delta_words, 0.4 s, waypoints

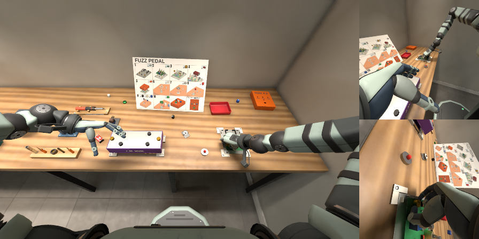R 245 627 329, 17 97 19, -76 1 65, 11, tips 15 21 90, 15 53 92, 5 36 62, -8 34 55. L -239 420 225, 51 66 -56, -74 1 -67, 81, tips 13 10 103, 18 -89 104, 3 -89 105, -11 -90 102. Base. Head 0 52. Camera 645, 0 78 62, 100 0 0

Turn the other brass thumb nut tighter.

R right 0 tipaway 0 close 8t500507498i501492497m500500499r500500499 L right 0 B500500500 E500500
